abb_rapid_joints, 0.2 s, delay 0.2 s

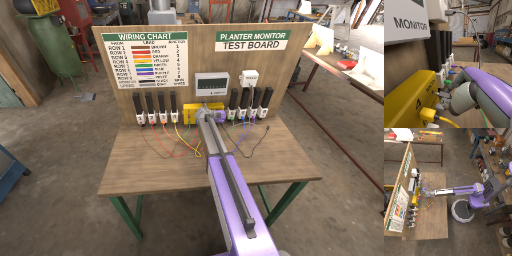R joints 3 82 239 -57 -59 131, 883 -190 982, 64 -19 -74, -18 -98 10, 0, tips 15 36 122, 16 60 122, 7 32 69, -8 29 63, -17 31 56. Torso joints 705. Base. Camera 39 155 1692, 72 -14 -67, -19 -98 0
MoveAbsJ [3.4,82.4,238.7,-57.0,-59.0,130.6], vmax, fine, tool0;
g_MoveTo 0.0;
Set_thumb [14.7,35.7,122.4];
Set_index [16.2,59.8,121.8];
Set_middle [7.0,32.0,69.2];
Set_ring [-8.1,28.9,63.2];
Set_little [-17.1,31.2,55.7];
Set_torso [705.4];
Set_base [0.0,0.0,0.0];

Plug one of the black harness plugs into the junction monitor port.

MoveAbsJ [3.6,82.5,239.3,-57.0,-58.8,130.4], vmax, fine, tool0;
Set_thumb [17.7,56.7,113.4];
Set_index [18.2,45.8,117.8];
Set_middle [7.0,31.9,69.2];
Set_ring [-8.5,29.1,62.2];
Set_little [-16.0,31.1,56.1];
Set_base [0.1,0.0,0.0];
